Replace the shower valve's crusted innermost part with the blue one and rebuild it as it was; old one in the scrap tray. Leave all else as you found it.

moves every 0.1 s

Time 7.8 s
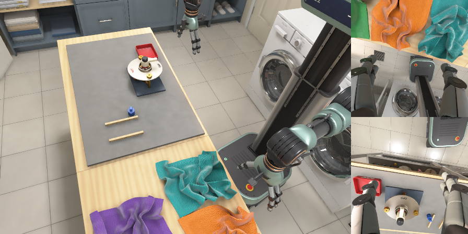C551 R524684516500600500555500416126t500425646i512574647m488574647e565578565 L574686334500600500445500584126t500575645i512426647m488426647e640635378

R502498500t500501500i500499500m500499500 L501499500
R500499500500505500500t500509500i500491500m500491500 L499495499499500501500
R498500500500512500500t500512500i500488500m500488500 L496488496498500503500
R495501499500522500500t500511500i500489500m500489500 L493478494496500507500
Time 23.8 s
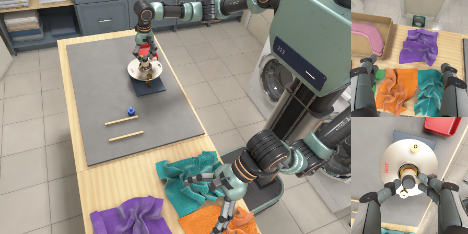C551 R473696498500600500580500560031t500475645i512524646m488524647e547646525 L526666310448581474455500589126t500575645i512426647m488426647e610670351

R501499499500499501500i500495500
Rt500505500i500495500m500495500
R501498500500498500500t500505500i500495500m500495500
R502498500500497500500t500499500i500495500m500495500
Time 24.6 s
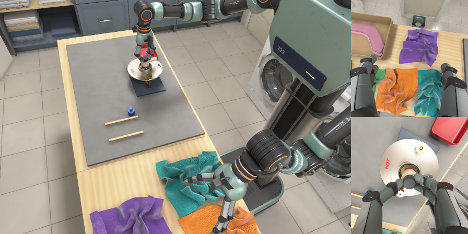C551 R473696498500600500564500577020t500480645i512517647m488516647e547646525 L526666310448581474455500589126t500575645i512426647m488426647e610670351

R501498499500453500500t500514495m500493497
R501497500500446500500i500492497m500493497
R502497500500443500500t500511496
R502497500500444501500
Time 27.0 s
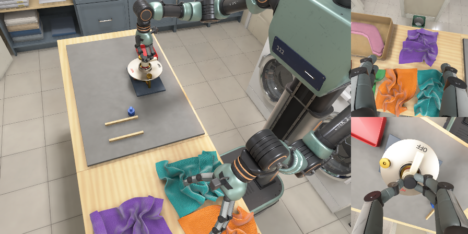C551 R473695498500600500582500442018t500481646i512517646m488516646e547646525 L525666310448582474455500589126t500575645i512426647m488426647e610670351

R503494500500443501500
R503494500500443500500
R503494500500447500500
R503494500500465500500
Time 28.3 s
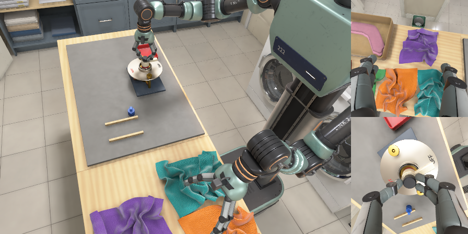C551 R473695498500600500599500486024t500478646i512519647m488519647e547646525 L526665310448581474455500589126t500575645i512426647m488426647e610670351

R501500500500554500500t500495499
R501499499500556500500t500497499i500504500
R502499500500557500500
R502498500500556500500
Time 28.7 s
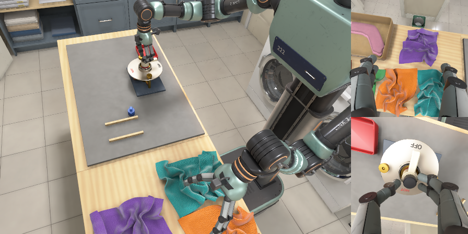C551 R473695498500600500552500415034t500473645i512525647m488525647e547646525 L526666310448582474455500589126t500575645i512426647m488426647e610670351

R502499500500557500500
R502499500500556500500
R502499499500557500500
R502498500500556500500
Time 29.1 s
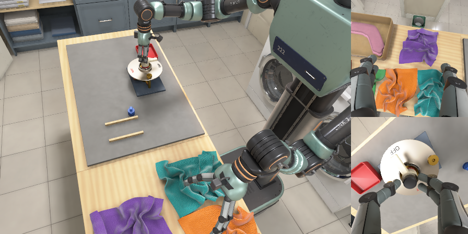C551 R473695498500600500475500403034t500473645i512525647m488525647e547646525 L526665310448581474455500589126t500575645i512426647m488426647e610670351

R501498500500556500500
R501498500500556500500
R502499499500557500500
R502499499500556500500
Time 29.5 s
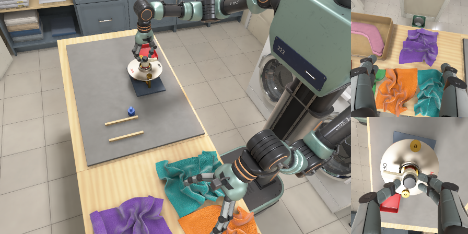C551 R473695498500600500413500451034t500473645i512525647m488525647e547646525 L526665310448581474455500589126t500575645i512426647m488426647e610670351

R502498500500555500500
R501498500500556500500
R501498500500556500500
R502499499500556500500
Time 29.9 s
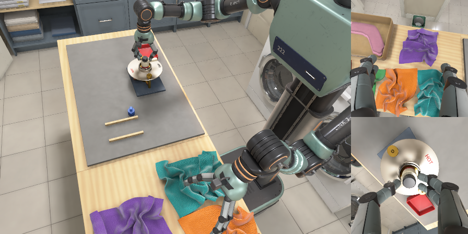C551 R473695498500600500404500529034t500473645i512525647m488525647e547646525 L526665310448581474455500589126t500575645i512426647m488426647e610670351

R502499500500556500500
R502498500500556500500
R501498500500556500500
R501498499500557500500
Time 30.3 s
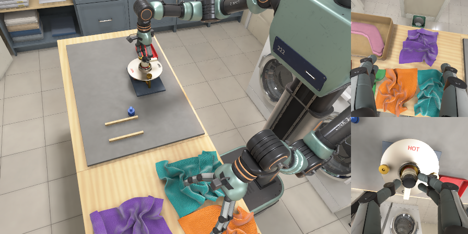C551 R473695498500600500455501589034t500473645i512525647m488525647e547646525 L526665310448581474455500589126t500575645i512426647m488426647e610670351

R501499499500557500500
R502499500500555500500
R502499500501556500500
R502498500501557500500
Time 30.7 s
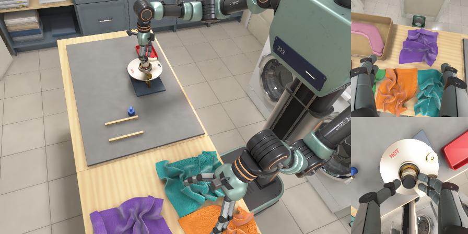C551 R473695498501600500532500595034t500473645i512525647m488525647e547646525 L526665310448581474455500589126t500575645i512426647m488426647e610670351

R501498499500556500500
R501498500500552501500
R502499500500534500500
R502499500500514500500
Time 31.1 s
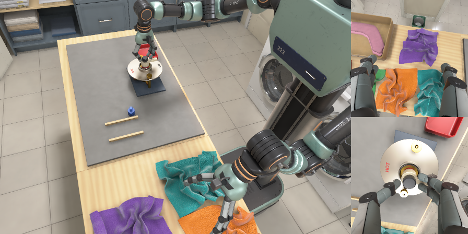C551 R473695498500600500580500560034t500473645i512525647m488525647e547646525 L526665310448581474455500589126t500575645i512426647m488426647e610670351

hold
hold
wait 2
Rt500505500i500495500m500495500
R502498500500499500500
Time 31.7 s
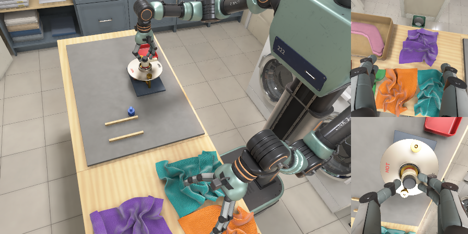C551 R473695498500600500580500560031t500475645i512523647m488523647e547646525 L526665310448581474455500589126t500575645i512426647m488426647e610670351

Ri500495500m500495500
R502498500500498500500t500505500i500494500m500495500
R501499499500497500500t500505500i500495500m500495500
R501499500501495500500t500499500i500494500m500495500
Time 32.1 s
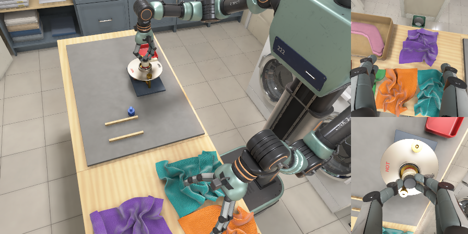C551 R473695498500600500578500563022t500480646i512518647m488518647e547646525 L526665310448581474455500589126t500575645i512426647m488426647e610670351

R502499500500489501500t500501500i500499500m500499500
R502499499500481501500t500507498i500495498m500495498
R502498500500466500500t500515495i500492497m500492497
R501498500500452500500t500518493i500488495m500489495
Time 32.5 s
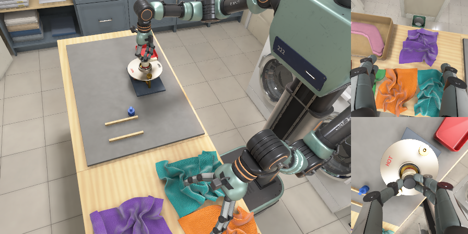C551 R473695498500600500550500586019t500480646i512516647m488517647e547646525 L526665310448581474455500589126t500575645i512426647m488426647e610670351

R502498500500445500500
R502498500500444500500t500517493i500488495m500488495
R502497500500444500500
R502497500500443500500m500488496
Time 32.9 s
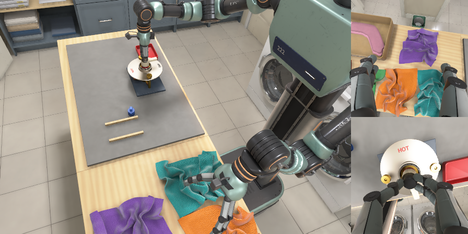C551 R473695497500600500473500596018t500481645i512516646m488517646e547646525 L526665310448581474455500589126t500575645i512426647m488426647e610670351

R502497500500443501500
R502497500500443501500
R502497500500443500500
R502497500500442500500
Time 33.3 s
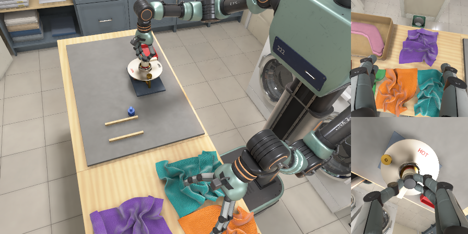C551 R473695497500600500411501546018t500481645i512516646m488517646e547646525 L526665310448582474455500589126t500575645i512426647m488426647e610670351

R501497500500444500500
R501496500500445501500
R501496500500443501500
R502497500500443501500
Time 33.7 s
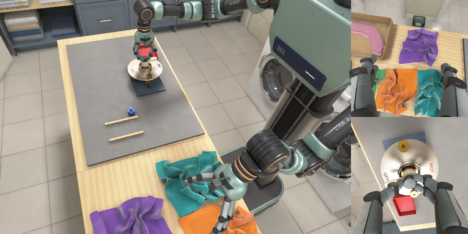C551 R473695498500600500405500470018t500481645i512516646m488517646e547646525 L526665310448582474455500589126t500575645i512426647m488426647e610670351

R502497500500443500500
R501496500500443500500
R501496499500444500500
R502496499500442501500
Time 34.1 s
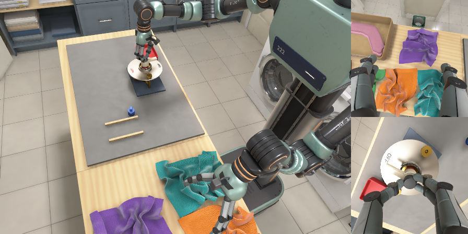C551 R473695498500600500457500410018t500481645i512516646m488517646e547646525 L526665310448582474455500589126t500575645i512426647m488426647e610670351

R502496499500443501500
R502496500500444500500
R502496499501444500500
R502496499501443500500
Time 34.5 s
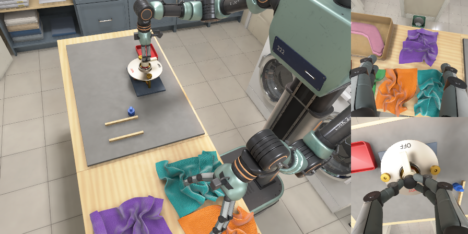C551 R473695498500600500535500406018t500481645i512516646m488517646e547646525 L526665310448582474455500589126t500575645i512426647m488426647e610670351

R502496499500444500500
R502496499499444500500
R502496499500443501500
R502496499500443501500
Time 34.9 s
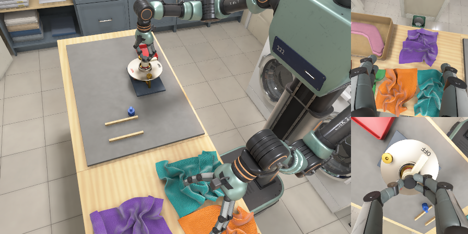C551 R473695498500600500587500451018t500481645i512516646m488517646e547645525 L525665310448582474455500589126t500575645i512426647m488426647e610670351

R502495499500443500500
R502495499500446500500
R502496499500465500500
hold
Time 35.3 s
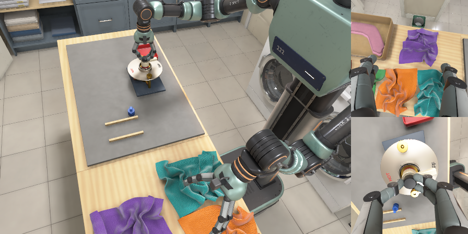C551 R473695498500600500598500518018t500481645i512516646m488517646e547646525 L525666310448582474455500589126t500575645i512426647m488426647e610670351

hold
R502496500500500501500
hold
hold
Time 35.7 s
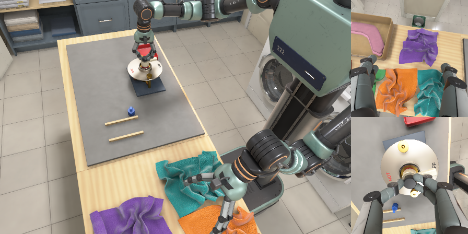C551 R473695498500600500598500520018t500481645i512516646m488517646e547645525 L526665310448582474455500589126t500575645i512426647m488426647e610670351

R503497499500501500500t500513495i500491497m500490497
R503499499500504500500t500504499i500497499m500497499
R502499499500513500500t500499500i500501500m500501500
R502498500500523500500t500498500i500502500m500502500
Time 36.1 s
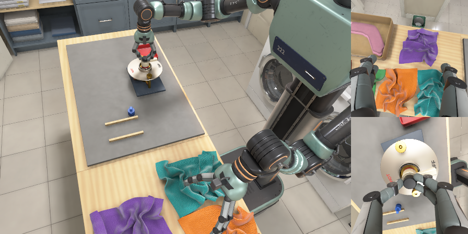C551 R473695498500600500599500512020t500480646i512516647m488518647e547646525 L526665310448581474455500589126t500575645i512426647m488426647e610670351

R502499500500538500500t500497500i500503500m500503500
R502499500500549500500t500496500i500504500m500504500
R502499500500554500500t500494500i500508500m500506500
R502499500500556500500t500496500
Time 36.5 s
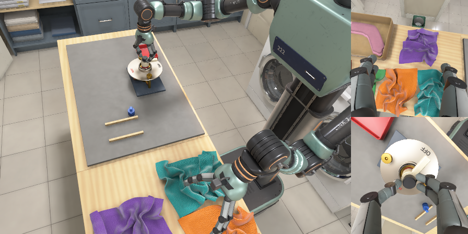C551 R473695498500600500587500450029t500475646i512521647m488522647e547645525 L526666310448582474455500589126t500575645i512426647m488426647e610670351

R501499500500556500500t500499500i500504500
R501498500500557500500
R502498500500556500500
R502498500500557500500
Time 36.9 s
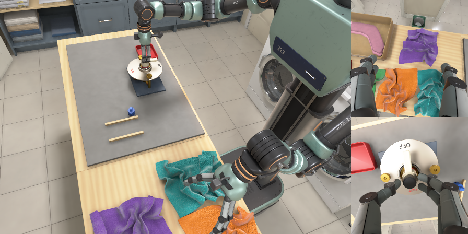C551 R473695498500600500524500403034t500474646i512525647m488525647e547646525 L526666310448582474455500589126t500575645i512426647m488426647e610670351

R502499500500556500500
R501499499500557500500
R501499499500556500500
R501498499500556500500
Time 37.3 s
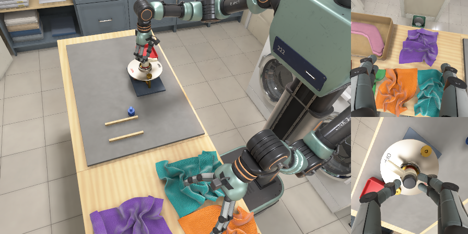C551 R473695498500600500447500415034t500474646i512525647m488525647e547646525 L526665310448581474455500589126t500575645i512426647m488426647e610670351

R502498500500556500500
R502498500500555500500
R502499500500557500500
R501499500500556500500
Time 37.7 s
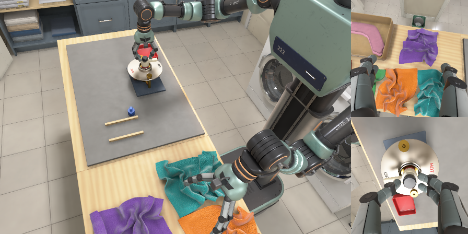C551 R473695498500600500401500489034t500474646i512525647m488525647e547646525 L526665310448581474455500589126t500575645i512426647m488426647e610670351

R501499500500557501500
R502498499500556501500
R502498499500557500500
R502498500500557500500
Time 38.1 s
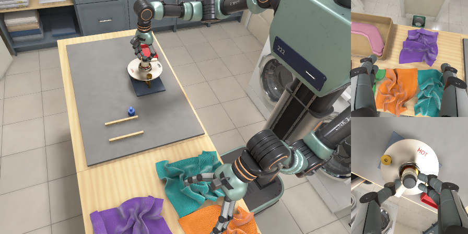C551 R473695498500600500423500564034t500474646i512525647m488525647e547646525 L526665310448581474455500589126t500575645i512426647m488426647e610670351

R501499500500555500500
R502499500500556500500
R502498500500556500500
R502498500500557501500
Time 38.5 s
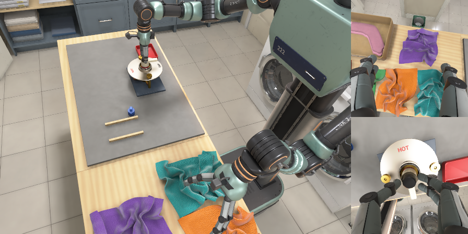C551 R473695498500600500492500600034t500474646i512525647m488525647e547646525 L526665310448582474455500589126t500575645i512426647m488426647e610670351

R501498500500556501500
R501499500500556500500
R501499499500556500500
R502499499500553500500
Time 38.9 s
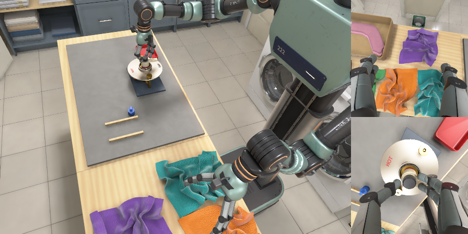C551 R473695498500600500566500575034t500474646i512525647m488525647e547646525 L526665310448581474455500589126t500575645i512426647m488426647e610670351

R502498500500534500500
hold
hold
hold
Rt500505500i500495500m500494500
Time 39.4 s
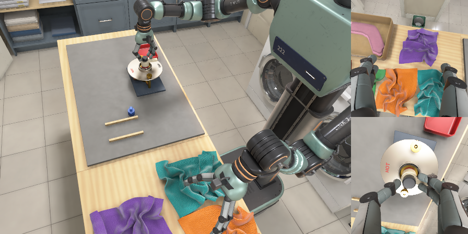C551 R473695498500600500580500560034t500474646i512525647m488525647e547646525 L526665310448581474455500589126t500575645i512426647m488426647e610670351

R501499499500499500500
Rt500506500i500495500
R502498499500498500500t500506500i500495500m500494500
R502498500500497500500t500503500i500495500m500494500
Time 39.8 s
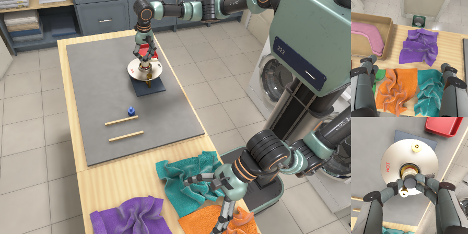C551 R473695497500600500579500562022t500480646i512519647m488519647e547646525 L526666310448582474455500589126t500575645i512426647m488426647e610670351

R502499500500495500500t500500499i500495500m500494500
R502499500500489500500t500505498i500498499m500497499
R501499500500481500500t500512496i500494498m500494497
R501498500500466501500t500519493i500491496m500490495
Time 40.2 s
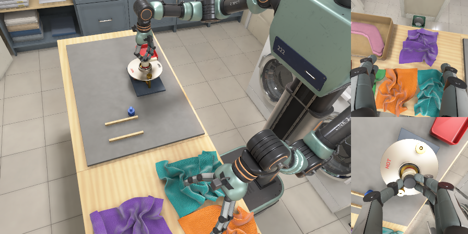C551 R473695498500600500565500576020t500480646i512518647m488517647e547646525 L526665310448581474455500589126t500575645i512426647m488426647e610670351

R501498499500453501500t500519492i500489495m500488495
R502498500501445500500t500517493i500488495
R502497500501444500500
R502497500500443500500
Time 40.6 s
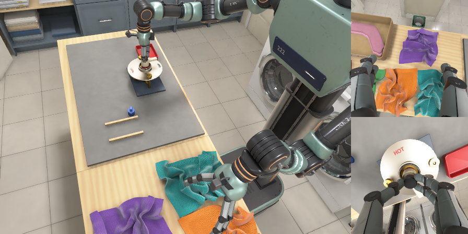C551 R473695497500600501503499600018t500482645i512517646m488517646e547646525 L526666310448582474455500589126t500575645i512426647m488426647e610670351

R502497500500444500500
R501497500500443500500
R501497500500442500500
R501497500500443500500
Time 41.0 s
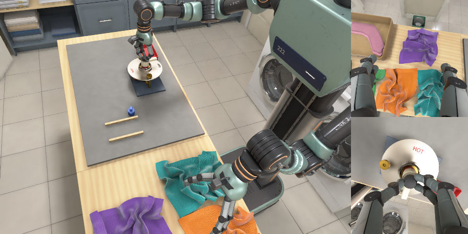C551 R473695497500600500430500572018t500482645i512517646m488517646e547646525 L526665310448581474455500589126t500575645i512426647m488426647e610670351

R501497500500443500500
R501497500500443500500
R501497500500444500500
R501497499500443500500
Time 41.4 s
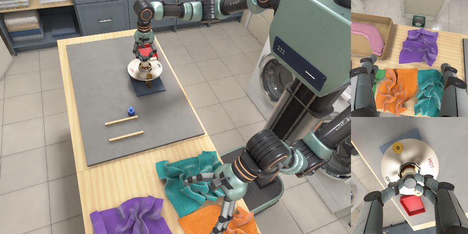C551 R473695498500600501401500490018t500482645i512517646m488517646e547646525 L526665310448581474455500589126t500575645i512426647m488426647e610670351

R501497499500443500500
R501497499499443500500
R502496499499444500500
R502496499500443500500
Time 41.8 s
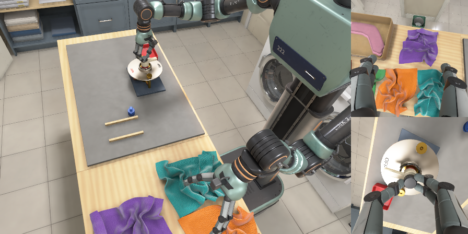C551 R473695498500600500432500427018t500482645i512517646m488517646e547646525 L526665310448582474455500589126t500575645i512426647m488426647e610670351

R502496499500444501500
R502496499500443500500
R502496499500444500500
R502496499500442500500
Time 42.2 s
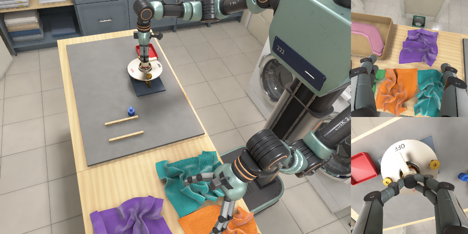C551 R473695498500600500515500401018t500482645i512517646m488517646e547646525 L525665310448582474455500589126t500575645i512426647m488426647e610670351

R502496499500442500500
R502496499500444500500
R502496499500443500500
R502496499500443501500
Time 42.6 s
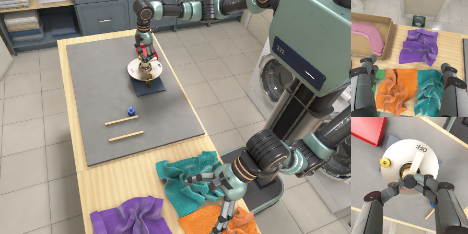C551 R473694498500600500576500435018t500482645i512517646m488517647e547646525 L525666310448582474455500589126t500575645i512426647m488426647e610670351

R503496500500444501500
R503496500500444500500
R502496500500447500500
R502496500500466500500
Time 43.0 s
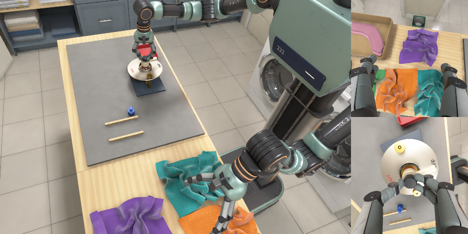C551 R473694497500600500599500514018t500482645i512517646m488517647e547646525 L526666310448582474455500589126t500575645i512426647m488426647e610670351

R502496500500486500500
hold
hold
R503498500501501501500t500512496i500491497m500491497
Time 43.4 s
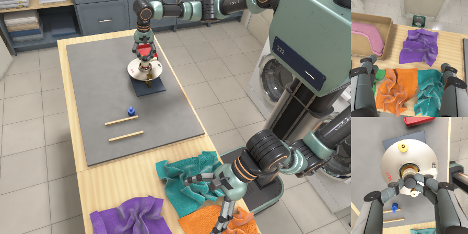C551 R473694498500600500598500520018t500482645i512517646m488517647e547646525 L526666310448582474455500589126t500575645i512426647m488426647e610670351

R503499500501504501500t500504499i500497499m500497499
R502499500500513500500t500499500i500501500m500501500
R502499500500524500500t500498500i500502500m500502500
R502499500500538500500t500497499i500504500m500503500
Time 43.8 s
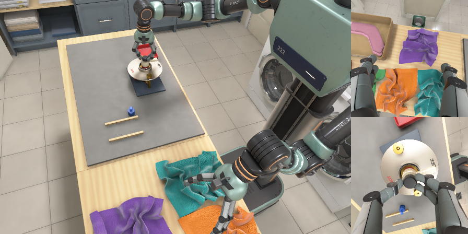C551 R473695498500600500600500496023t500479646i512519646m488519647e547646525 L526665310448581474455500589126t500575645i512426647m488426647e610670351

R502499500500549500500t500496500i500504500m500504500
R502499499500555500500t500495500i500505500m500506500
R501498499500556500500t500496500i500504500
R501498499500556500500t500498500
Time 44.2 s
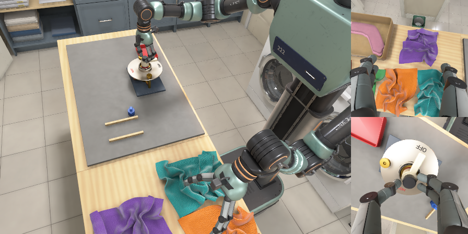C551 R473695498500600500576500434032t500474646i512524646m488524647e547646525 L526666310448581474455500589126t500575645i512426647m488426647e610670351

R502499500500557500500
R502499500500556501500
R502499500500557501500
R501498500500556500500
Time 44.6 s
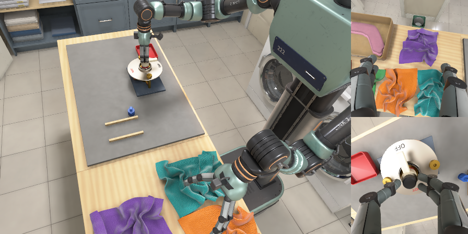C551 R473695498500600500495500400034t500474646i512525646m488525647e547646525 L526665310448581474455500589126t500575645i512426647m488426647e610670351

R502498500500557500500
R501498499500556500500
R502499499500556500500
R501499500500556500500
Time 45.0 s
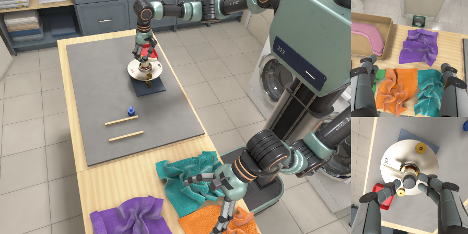C551 R473695497500600500425500434034t500474646i512525646m488525647e547646525 L526666310448581474455500589126t500575645i512426647m488426647e610670351

R502499500500556501500
R502498500500557501500
R502498500500556500500
R501498500500557500500
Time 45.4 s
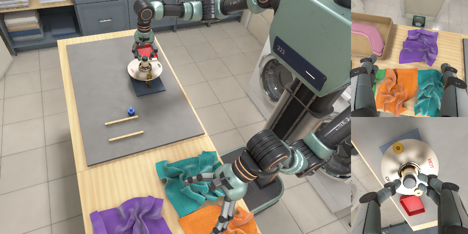C551 R473695498500600500400500508034t500474646i512525646m488525647e547646525 L526665310448581474455500589126t500575645i512426647m488426647e610670351

R501499499500556500500
R501499499500557500500
R502499500500557500500
R502498500500557501500
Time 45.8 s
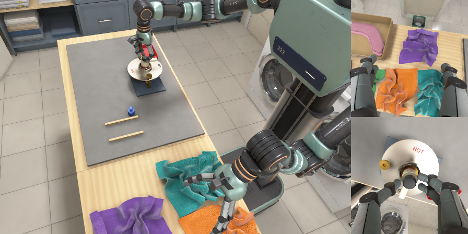C551 R473695498500600500437500578034t500474646i512525646m488525647e547646525 L526666310448582474455500589126t500575645i512426647m488426647e610670351

R502498500500556501500
R502498500500556500500
R502499500500556500500
R501499499500557500500
